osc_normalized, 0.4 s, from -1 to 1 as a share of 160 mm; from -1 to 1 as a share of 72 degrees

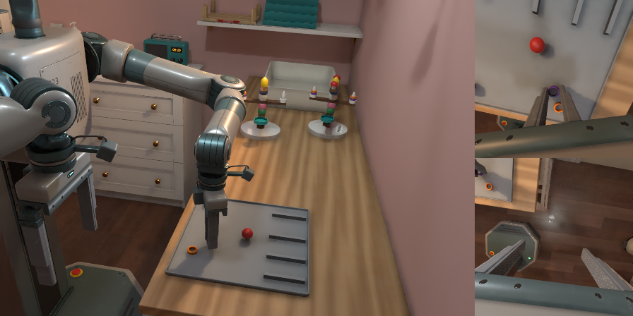R 343 -411 226, 0 0 -100, 0 -100 0, 128. L 528 -108 33, 0 0 -100, 39 -92 0, 25. Base. Camera 685 -894 698, -11 88 -47, 99 16 5

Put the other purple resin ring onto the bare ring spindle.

[0.000, 0.003, 0.001, 0.000, 0.000, 0.000, -1.00, 0.090, 0.556, 0.181, -0.004, 0.003, 0.046, 0.85, 0.000, 0.000, 0.000]
